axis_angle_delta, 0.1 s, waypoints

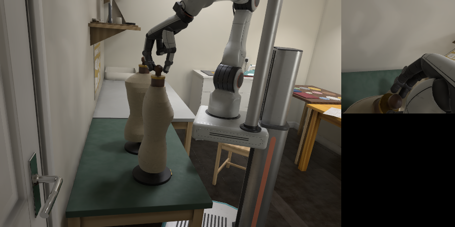R 324 286 469, -1 -1 -100, 94 -35 -1, 38, tips 21 37 177, 34 95 178, 8 96 178, -14 58 85, -31 57 77. Base. Camera 86 1209 608, 18 -93 -32, -97 -22 8

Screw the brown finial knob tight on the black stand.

position: -0.2 0.0 0.1; rotation: 0.05 -0.02 1.00 15.4; gripper: 3.8; thumb: 0.0 -0.1 0.0; index: 0.0 0.0 0.0; middle: 0.0 0.0 0.0; ring: 0.0 -0.1 0.5; little: 0.1 -0.1 0.4
base: 0.0 0.0 0.0
